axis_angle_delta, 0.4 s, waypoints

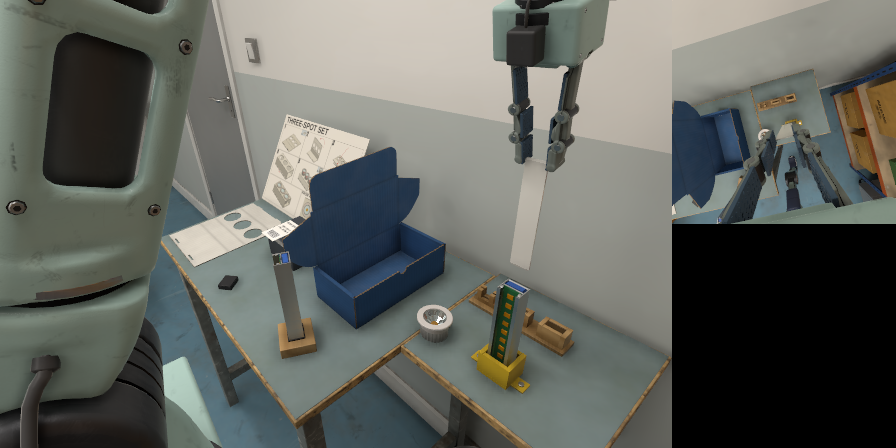R 579 60 402, 21 2 -98, 8 -100 0, 30. Base. Camera 102 -219 602, 43 75 -51, 84 -54 -9

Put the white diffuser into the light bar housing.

position: -3.7 -1.5 -0.8; rotation: -0.31 0.95 -0.05 0.8; gripper: 0.0
